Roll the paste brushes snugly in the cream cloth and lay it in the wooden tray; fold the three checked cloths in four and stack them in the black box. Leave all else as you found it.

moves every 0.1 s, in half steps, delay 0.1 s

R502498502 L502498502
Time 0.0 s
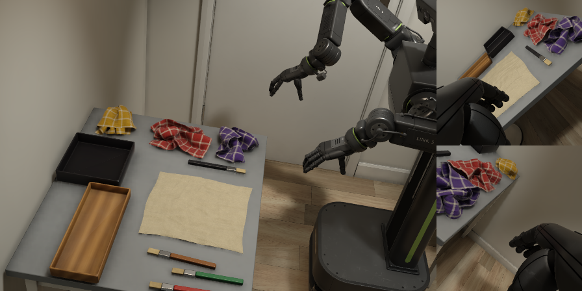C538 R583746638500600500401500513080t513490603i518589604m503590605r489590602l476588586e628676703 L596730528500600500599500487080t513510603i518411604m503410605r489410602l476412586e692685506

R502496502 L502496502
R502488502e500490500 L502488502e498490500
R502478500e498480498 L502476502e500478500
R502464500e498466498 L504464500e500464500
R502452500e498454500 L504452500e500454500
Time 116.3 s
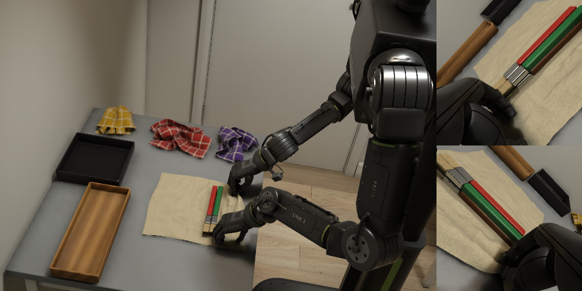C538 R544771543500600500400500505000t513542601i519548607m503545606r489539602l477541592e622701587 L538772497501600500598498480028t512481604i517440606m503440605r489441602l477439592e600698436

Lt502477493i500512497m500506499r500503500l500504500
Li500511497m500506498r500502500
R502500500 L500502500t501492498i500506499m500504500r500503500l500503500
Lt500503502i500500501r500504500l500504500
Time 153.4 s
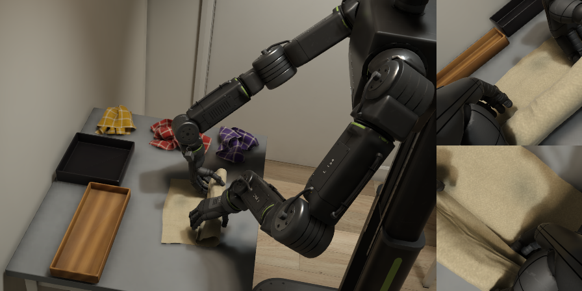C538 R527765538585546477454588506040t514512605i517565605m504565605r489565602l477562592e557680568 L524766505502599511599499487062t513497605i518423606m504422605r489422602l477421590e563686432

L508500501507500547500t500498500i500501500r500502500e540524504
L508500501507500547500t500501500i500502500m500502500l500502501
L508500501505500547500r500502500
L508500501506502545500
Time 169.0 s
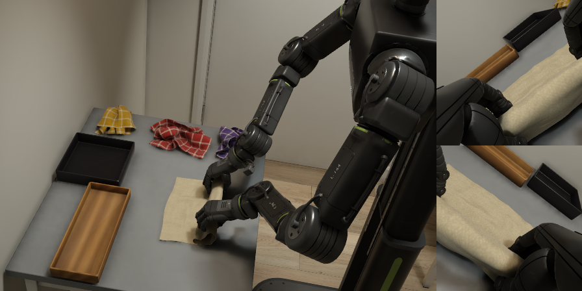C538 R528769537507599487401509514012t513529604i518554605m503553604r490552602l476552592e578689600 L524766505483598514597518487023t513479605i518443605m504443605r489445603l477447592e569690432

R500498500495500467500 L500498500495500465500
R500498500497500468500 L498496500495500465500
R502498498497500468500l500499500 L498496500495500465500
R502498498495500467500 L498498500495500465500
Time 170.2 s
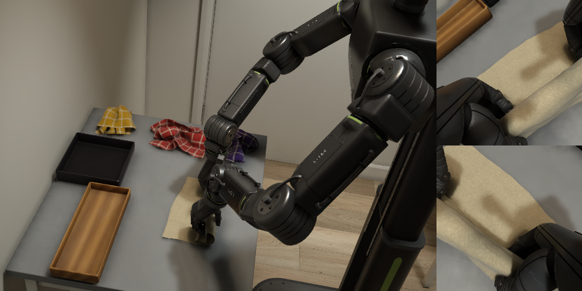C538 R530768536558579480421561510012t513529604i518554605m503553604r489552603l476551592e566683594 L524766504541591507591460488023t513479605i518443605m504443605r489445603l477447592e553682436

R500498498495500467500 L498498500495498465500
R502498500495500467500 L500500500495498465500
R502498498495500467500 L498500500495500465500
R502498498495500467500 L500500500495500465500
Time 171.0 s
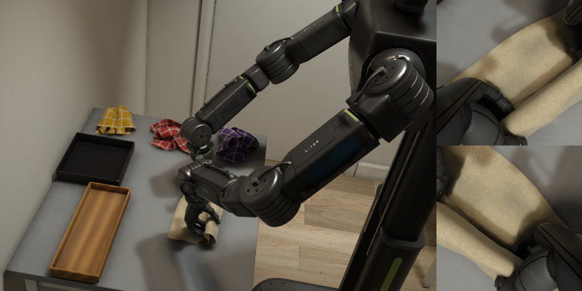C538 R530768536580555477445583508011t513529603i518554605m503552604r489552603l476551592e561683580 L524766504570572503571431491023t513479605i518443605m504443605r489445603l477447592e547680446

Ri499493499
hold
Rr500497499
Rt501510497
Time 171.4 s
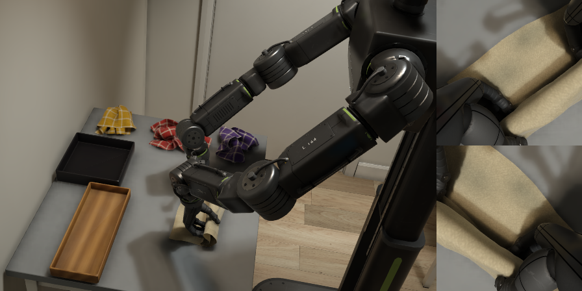C538 R530767536586546476454589506012t513529603i518554606m503553604r489552603l476551592e559682572 L524766504577564502564423492023t513479605i518443605m504443605r489445603l477447592e546681450

hold
R502498500m500499500
hold
R502496500t501509498i500493498
R500494500502500504500t501503499i500497499m500502500r500501500l500503500
R500492500501500506500t500494501i500503500m500506501r500506499l500508500
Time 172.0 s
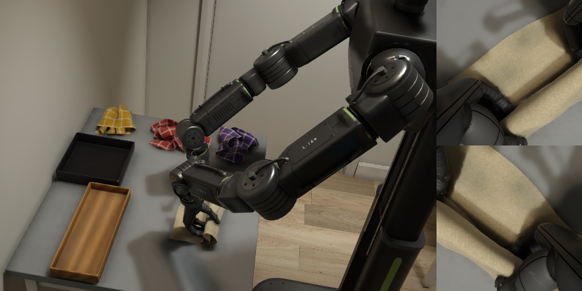C538 R530767536585546476454589506011t512529604i518554605m503552605r489551603l476551592e559681571 L524766504577564502564423492023t513479605i518443605m504443605r489445603l477447592e546681450

R500490500501500508500t500491501i500505500m500507501r501508499l501508500
R500490500501500508500l501507500
R500490502501500508500t500493500i500506500m500504500r500506500l500506500
R500490502501500510500r500503500l500504500
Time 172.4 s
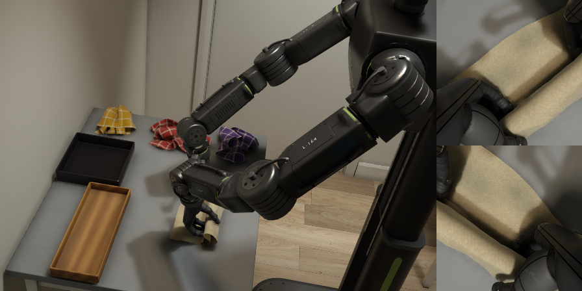C538 R530766535584549477451587507024t512521605i518559606m503559606r490558602l477559592e559682575 L524766504577564502564423492023t513479605i518443605m504443605r489445603l477447592e546681450

R500490502501500512500t500494500i500507499m500505500r500505500l500506500
R498490502502500516500t500497500i500504499m500503500r500503500l500503500e500494538
R498488502502500518500t500493500i500507499m500507500r500507500l500506500e502492540 Lr500504499
R500486504502500518500t500496500i500504500m500504500r500504500l500504500
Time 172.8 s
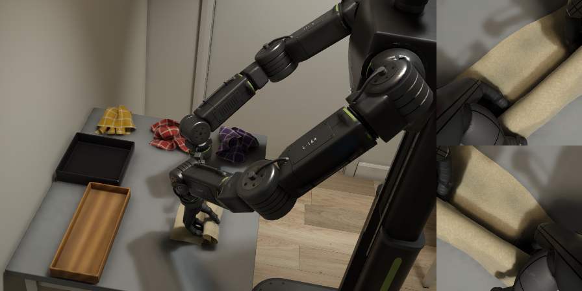C538 R529765536580555477445583508036t512515604i518566605m503563605r490564602l477566592e560682581 L524766504577564502564423492023t513479605i518443605m504443605r489446603l477447592e546681450

R500486504502500518500t500492500i499508500m500507500r500507500l500507500
R500486504502500518500t500496500i499504500m500503500r500503500l500504500
R500486502502500518500t500493500i500506500m500507500r500508500l500506499
R500486502502500518500t501496500i500501501m500504500r500504500l500503500
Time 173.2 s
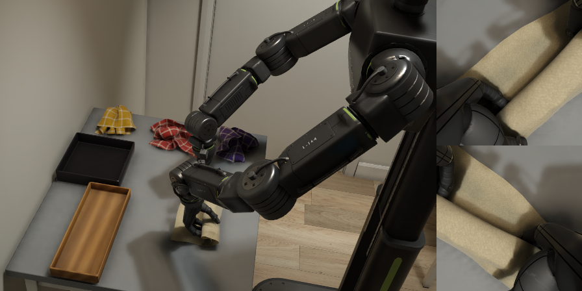C538 R528764536574564478436576509051t512508605i517574605m503570605r490571602l477573592e561681587 L524766504577564502564423492023t513479605i518443605m504444605r489447603l477447592e546681450

R500488502502500520500t501492500i501504501m500508500r500509500l500506498
R502490502502500520500t500496500i500501500m500504500r500505500l500503499
R502492500502500518500t500492500i500506500m500508500r500508500l500506497
R504494500504500522500r500504500
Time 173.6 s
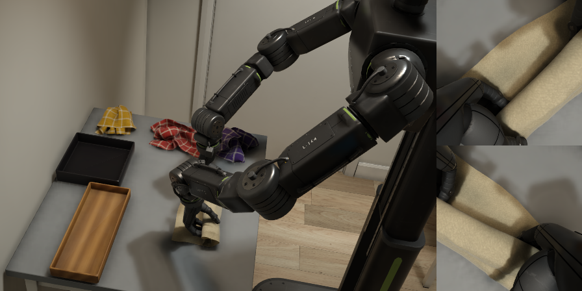C538 R528762536566572479428569510064t513501605i518578605m503578606r490580602l477578591e562680592 L524766504577564502564423492023t513479605i518443605m504444605r489447603l477447592e546681450

R506498501505500533500
R510502501504500541500
R512506499506500545500
R514508497505500547500e527510527 Lr501503499
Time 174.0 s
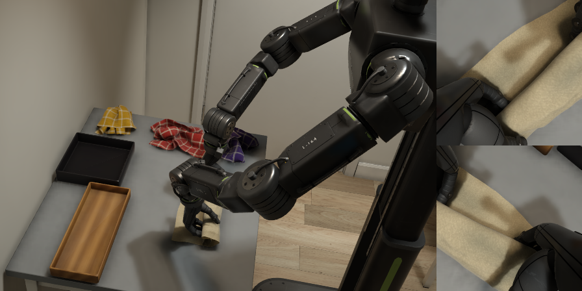C538 R528762537555581481419558511074t513496605i517583606m503583606r489584602l477580590e565680597 L524766504577564502564423492023t513479605i518443605m504444604r489447603l477447592e546681450

R517512496505500547500
R516514498505500549500
R514514497505500549500
R512514497505500547500
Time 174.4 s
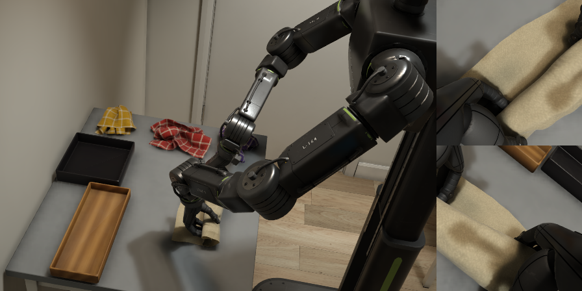C538 R529765537530594485406532513075t513496605i517583606m503583606r489584602l477580590e570683601 L524766504577564502564423492023t513479605i518443605m504444604r490447603l477447592e546681450

R510514497504500541500
R508514497504500537500 Li499508498
R508514499505500535500
R506514499505500535500
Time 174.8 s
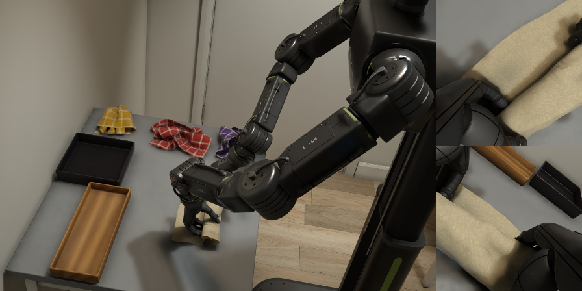C538 R530767536508599487401510513075t513496605i517583606m503583606r489584602l477580590e576687601 L524766504577564502564423492023t513479605i518443605m504444604r490447603l477447592e546681450

R506512499505500535500e527520489
R506510499503500530500e521516488
hold
hold
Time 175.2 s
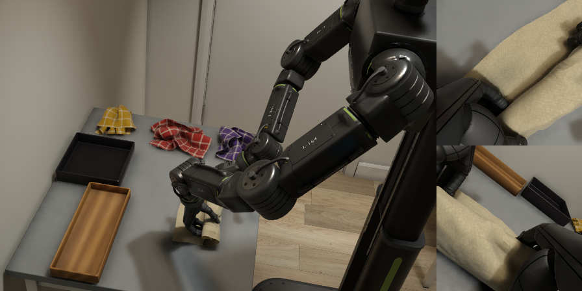C538 R530769536491599489401493513075t513496605i517583606m503583606r489584602l477580590e581690599 L524766504577564502564423492023t513479605i518443605m504444604r490447602l477447592e546681450

hold
R502500500
hold
hold
hold
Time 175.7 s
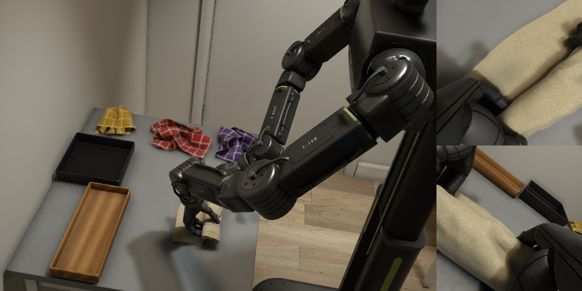C538 R530770536488599489401490513075t513496605i517583606m503583606r489584602l477580590e582691599 L524766504577564502564423492023t513479605i518443605m504444604r490447603l477447592e546681450

hold
hold
hold
hold
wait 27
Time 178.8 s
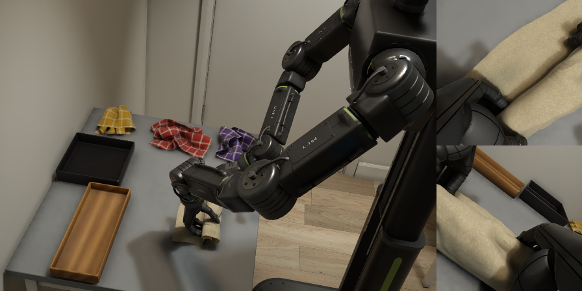C538 R530770536488599489401490513075t513496605i517583606m503583606r489584602l477580590e582691599 L524766504577564502564423492023t513479605i518442605m504444604r490447603l477447592e546681450

hold
hold
hold
hold
hold
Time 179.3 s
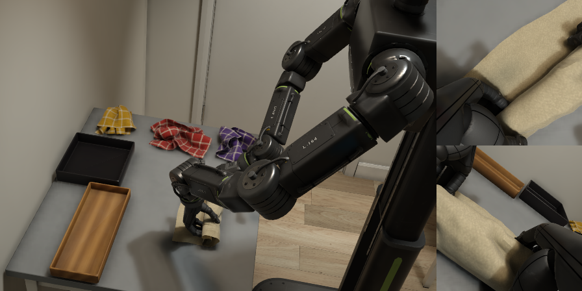C538 R530770536488599489401490513075t513496605i517583606m503583606r489584602l477580590e582691599 L524766504577564502564423492022t513478605i517442605m504444604r490448602l477447592e546681450

hold
hold
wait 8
R502486500t500501500r500498500l500502499 L502498500502500502500t500486496m500502500r500502499
R502474500t500506501i500497501m500499500r500495500l500499500 L502496500501500506500t500491498i500505499m500501500r500499499l500497500
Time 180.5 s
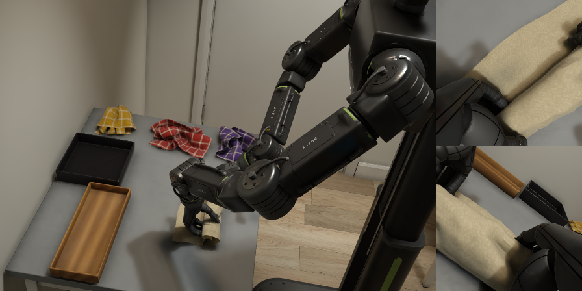C538 R530770536488599489401490513075t513496605i517583606m503583606r489584602l477580590e582691599 L524766504577564502564423492022t513478605i517442605m504444604r490448602l477447592e546681450

R500464500t500501500i500499500r500499500l499503499 L500494502501500508500t500500499i500499499m500496500r500493500l500492500
R500464500t500503501i500499500r500497500l499500500 L500492502501500508500t499502500i500499500m500497501r500495500
R498466500t500498499i500501499r500502500l499504498 L498492502501500508500t499508500i500494500m500492501r500490500l500490500
R496470502t500502500i500501500r500497500l500499500 L496490502501500508500t499505500i500497500m500497500r500496500l500496500e493490491
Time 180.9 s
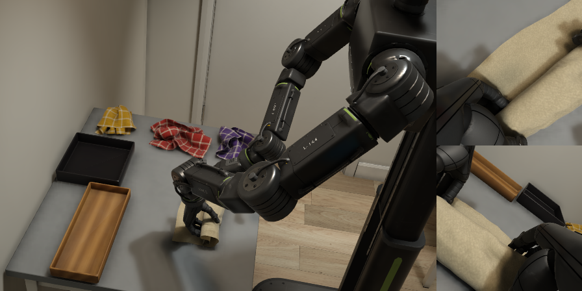C538 R530766536488599489401490513070t513499605i517581606m503582606r489581602l477580590e581690601 L524766504575566502566425492024t513478604i518441605m504442605r490444602l477442592e546680449

R492474501500500496500t500506501i500498501m500498500r500498500 L492488501501500510500t500505500i500496500m500496500r500495500l500496500
R488478503499500492500t500502500i500496500m500496500r500496500l500497501 L486486503503500514500t500501500i500499500m500499500r500498500
R482482502499500490500t500501499i500497499m500496499l500498501 L480486502502500516500t500501500
R478484504499500488500i500497499m500496500r500496500l500496502 L476484504502500516500i500501500
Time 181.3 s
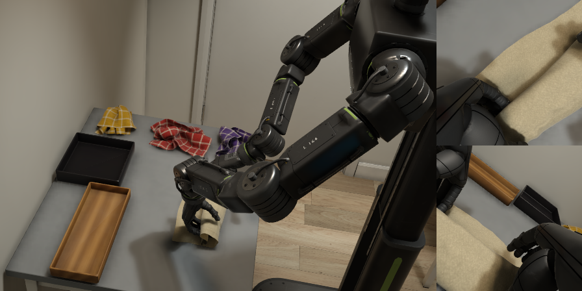C538 R529762537489599489401491513066t513502606i517581606m503581606r490578602l477579590e580688603 L523765505572570503569429491035t512484605i518436605m504437605r489437602l477435592e545679447

R472486503499500488500t500502500i500497500m500495500 L472484503502500516500
R472490503497500488500t500504500i500495500m500495500r500495500l500495501e470482499 L472484503502500518500t500498500i500503500m500502500r500502500l500502500
R470494503497500490500t500505500i500495500m500495500r500496500 L472486501504500524500t500495500i500502500r500506500l500506500
R469496505497500490500i500496500m500495500r500495500l500496500 L474488501505500531500t500498500i500502500m500502500r500502500l500501500
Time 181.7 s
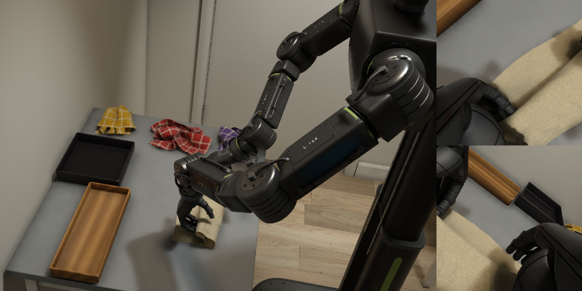C538 R524759537497599489401498513058t513503605i517575605m503574605r490573602l477574592e577686603 L518762505564576503576436490035t512484605i518437605m504437605r489436602l477435592e544678445

R467498505499500492500t500504500i500495500m500495500r500496500l500497500 L476490500505500535500t500498500i500502500r500505500l500504500
R469502505499500492500t500504500i500495500m500495500r500495500l500495500 L480492500504500537500t501493498i500505499m500503499r500505500l500505500
R472502503499500492500t500504500i500495500m500495500r500496500 L482492498504500537500t500497500i500504500m500504500r500502500l500503500
R476504504499500492500t500504500i500495500m500495500r500495500l500496500 L486494499506500537500t500497500i500502500m500501500
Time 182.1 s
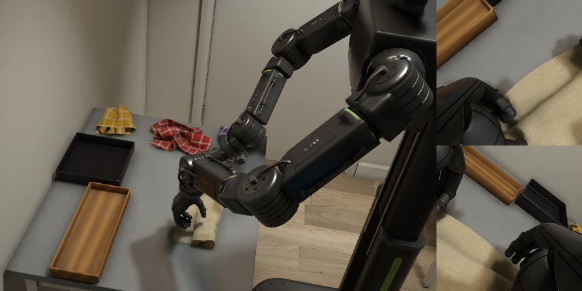C538 R519759538502599487401504513047t513509605i517569605m503568605r490568602l477569592e573684602 L513761505550586505586450489027t513480604i518441605m504439605r489443602l477441592e545677442

R480504504t500504500i500495500m500496500l500497500 L492496499505500533500t500501501m500501500r500499500
R484504502500500496500t500504500i500495500m500495500r500495500l500496500 L496498500505500529500t500499500i500501500m500501500r500501500
R488506503500500496500t500504500i500495500r500497500l500497500 L498500500503500526500t500494499i500504500m500503500r500501500
R492508501t500504500i500495500m500495500r500496500l500496500 L500502500504500524500t500499500i501500500m499500500l500501500
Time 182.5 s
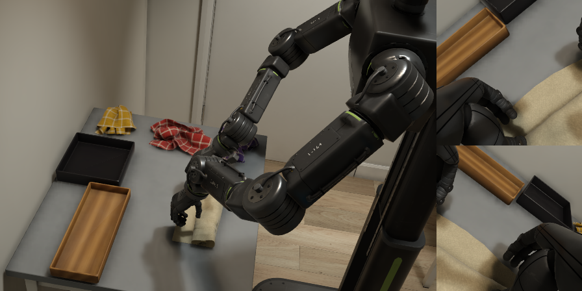C538 R516760538505599487401507513038t513513605i517564605m503563605r490563602l477565592e571683601 L510761505536593507593465488023t513478604i517443605m504441605r489443602l477441592e548678438

R494508501t500505500 L500504500504500522500t500496499i500502499m500501499
R494510501498500498500t500505500i500495500m500496500r500496500l500495500 L502506502504500522500t500502500i499500500m500500501r500501500
R496510502498500496500t500505500m500497500 L502510500504500522500i500500501m500502500e515512495
R498510502t500503500i500499500m500499500 L504510500502500522500t500502501
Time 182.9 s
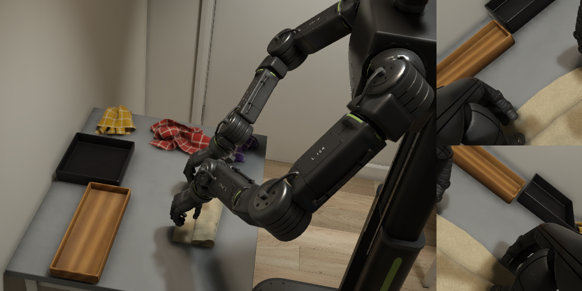C538 R514761538507599487401509513026t513518605i517557605m503557605r490558602l477560592e570683600 L509762505522597509597480487018t513474604i517445605m503443605r489444602l477442592e551680436

R500508500t500505499i500497499m500498499r500499500
Rt500502500i501500500m500499500
Rt500503499i500498500 L502500500502500504500i500500499
Rt500506499i500497500m500498500
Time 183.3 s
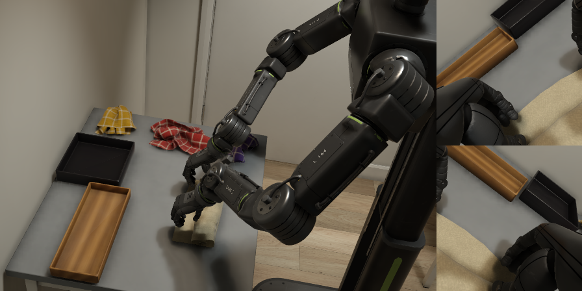C538 R514763538509599486401511513019t513523604i517554605m503555605r490556602l477557592e569683599 L509763505513599510598488487019t513476605i518445606m503444605r489444602l477442592e553681436

Rt499500500i500501500m500501500
Rm500501500
hold
hold
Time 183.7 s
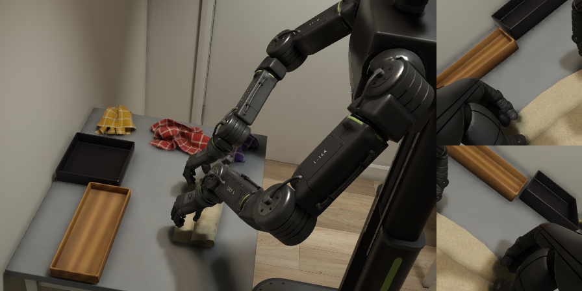C538 R514763538509599486401511513017t513525604i518555605m503555605r490556602l477557592e569683599 L509763505512599511599490487019t513476605i518445605m503445605r489444602l477442592e553681436

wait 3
R510494501501500506500t500497500i500502500m500502500r500502500l500503500 L512496501499500506500t500503500i500498500m500498500r500498500l500498500
R520490500503500512500i500503500m500503500r500503500 L520492504501500512500i500497500m500497500r500497500l500497500
R528490499502500516500t500496500i500504500m500504500r500504500l500504500e519506514 L528490505502500516500t500504500i500496500m500496500r500496500l500496500
R532490497502500518500 L532488505502500518500l500498500
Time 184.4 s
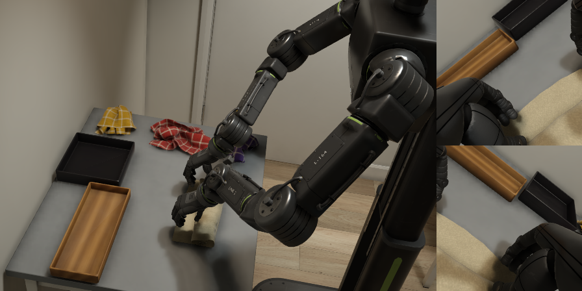C538 R514763538507599487401508513023t512522604i518557605m503557605r490558602l476559592e571684599 L510763505510599510599492487023t513478605i518443605m503443605r489443602l477441592e554682435

R534492497502500518500t500496500i500504500m500504500r500504500l500504500 L534492503502500518500t500504500i500496500m500496500r500496500l500496500
R534494497502500518500i500502500r500502500 L536494504502500518500i500498500m500498500r500498500l500498500
R534498497502500518500t500495500i500504500m500504500r500504500l500504500 L536498502504500519500t500505500i500496500m500496500r500496500l500496500
R536502498502500518500t500497500i500502500m500502500r500502500 L538502500502500518500t500502500i500498500m500498500r500498500l500498500
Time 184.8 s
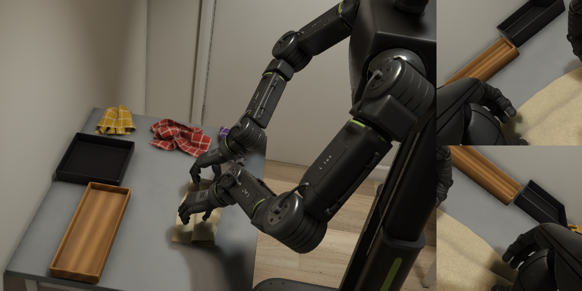C538 R519762538498599488401500513030t512518604i518561605m503561605r490561602l476563592e574685601 L514762506501599511599500487030t513482605i518439605m503439605r489439602l477437592e559684433

R536504498502500518500t500495500i500504500m500504500r500504500l501504500 L540504500504500519500t500504500i500496500m500495500r500495500l500496500
R538508498502500516500t501498500i500502500m500502500l501502500 L542508500502500518500t500502500i500498500m500498500r500498500l500498500
R538510498502500516500t501496500i500504500m500504500r500505500l500504500 L542510498502500516500t500505500i500495500m500496500r500495500l500495500
R539512496502500516500m500503500 L542512498502500516500
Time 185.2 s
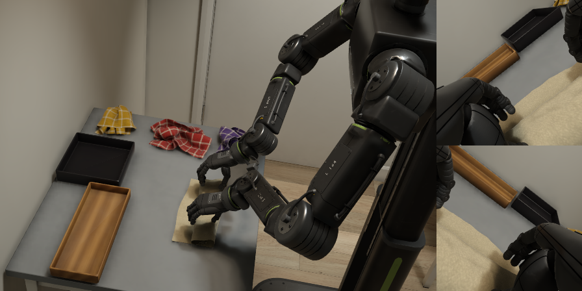C538 R523762538488599490401490513038t512514604i518565605m503565605r490565602l477567592e579688602 L520762506491599513599510487038t512486605i518435605m503435605r489435602l477433592e565687431

R528510497501500512500r500502500 L530510499
Ri500501500 L518506500
L508502499
hold
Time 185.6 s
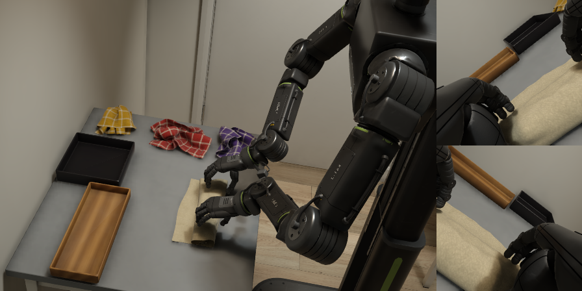C538 R529764537480598491403482513044t513511604i518568605m503568605r490569602l477570592e584690602 L525764506483598514597518487045t512490605i518431605m503432605r489431602l477429592e569689431

hold
hold
L495490485500512502500e488482481
L487482471499524506500e482466462
